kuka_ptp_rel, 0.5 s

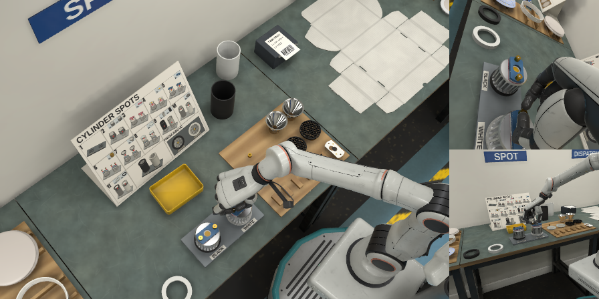R joints -14 -7 119 21 52 -76, 494 219 87, 0 0 -100, 55 83 0, 0, tips 24 52 154, 26 80 156, 9 62 91, -14 58 81, -31 59 74. Torso joints 325. Base. Camera 214 678 1566, 26 -36 -89, -76 -65 4

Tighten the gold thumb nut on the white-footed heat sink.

PTP_REL {A1 -7.21, A2 -5.48, A3 5.24, A4 -20.21, A5 -13.77, A6 48.23}
SET_middle({middle_x 0.0, middle_y 1.5, middle_z -2.2})
SET_ring({ring_x -0.7, ring_y 2.4, ring_z -1.6})
SET_little({little_x -0.3, little_y 0.6, little_z -1.1})
